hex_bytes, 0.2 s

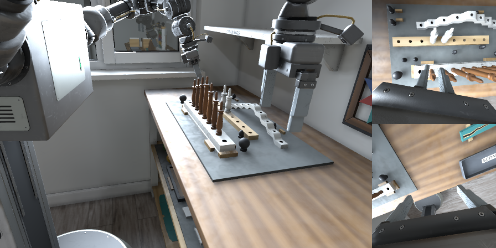R 172 152 410, 0 100 0, 8 0 -100, 110. L 65 235 1017, 36 93 0, 1 0 -100, 24. Base. Camera 1187, 1 41 91, 100 -3 0

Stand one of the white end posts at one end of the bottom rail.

8008008008008008000009E47A08F67FD7DF7FEC92800800800
